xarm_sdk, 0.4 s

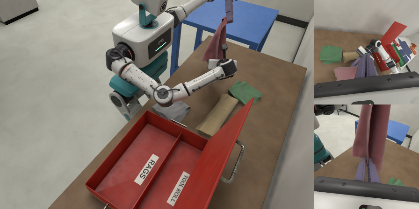R 416 144 168, -45 72 -53, 85 53 0, 9. L 423 168 401, 51 -65 -56, -24 -73 64, 2. Base. Camera 704 -803 904, -38 53 -76, 81 59 1
right.set_servo_cartesian([416.4, 143.6, 168.0, 179.8, -57.7, 122.5])
right.set_gripper_position(61)
left.set_servo_cartesian([422.7, 167.8, 401.5, 131.0, -32.2, 13.4])
left.set_gripper_position(13)
base.move(0.0, 0.0, 0.0)

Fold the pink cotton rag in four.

right.set_servo_cartesian([416.5, 143.4, 167.9, 180.4, -58.0, 121.9])
right.set_gripper_position(1)
left.set_servo_cartesian([422.6, 167.8, 401.6, 131.0, -32.2, 13.4])
left.set_gripper_position(17)
base.move(-0.1, 0.0, 0.0)
